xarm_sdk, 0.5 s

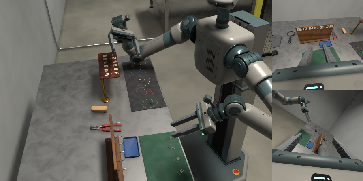R 531 -144 362, 21 95 -22, 92 -12 38, 128. L 521 359 241, 71 -44 -56, -41 -89 19, 42. Camera 944 1062 1067, -28 -75 -60, -92 39 -5
right.set_servo_cartesian([531.0, -144.1, 362.2, 119.3, -63.8, 140.7])
right.set_gripper_position(850)
left.set_servo_cartesian([520.6, 359.1, 240.5, 161.6, -54.0, -9.5])
left.set_gripper_position(279)

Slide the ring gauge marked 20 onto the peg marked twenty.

right.set_servo_cartesian([530.8, -144.8, 362.3, 119.1, -63.8, 141.0])
left.set_servo_cartesian([557.0, 323.0, 210.0, 166.4, -52.9, -10.8])
left.set_gripper_position(192)
